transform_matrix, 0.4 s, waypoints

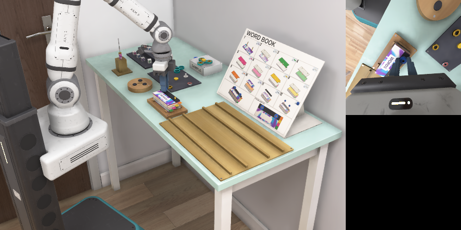R 390 -188 62, 1 -1 -100, 90 44 0, 18. Base. Camera -637 -1232 810, 61 60 -51, 68 -73 -4
matrix: -0.442 0.897 0.008 0.390 0.897 0.442 -0.008 -0.188 -0.010 0.004 -1.000 0.062; gripper: 0.018
base: 0.000 0.000 0.000

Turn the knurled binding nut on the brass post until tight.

matrix: 0.482 0.876 0.001 0.388 0.876 -0.482 0.003 -0.187 0.003 0.000 -1.000 0.059; gripper: 0.016
base: 0.000 0.000 0.001
